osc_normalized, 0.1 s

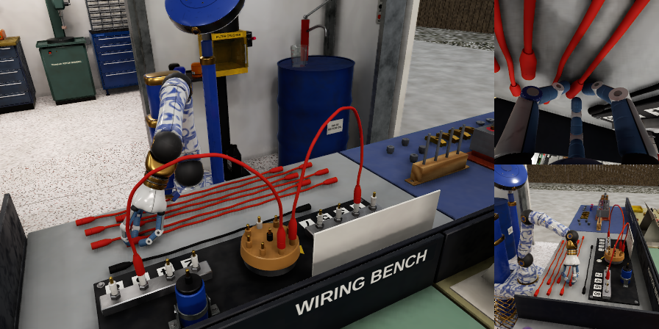R 449 -247 17, 7 -45 -89, 100 1 8, 22, tips 0 -20 146, 13 10 144, -18 10 147. Base. Camera 1258 -283 592, -82 36 -45, 42 91 -4

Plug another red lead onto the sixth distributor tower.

[-0.002, 0.004, -0.008, 0.000, 0.000, 0.000, 0.78, 0.000, 0.010, -0.001, -0.011, -0.005, -0.003, 0.007, -0.004, 0.000, 0.000, 0.000, 0.000]
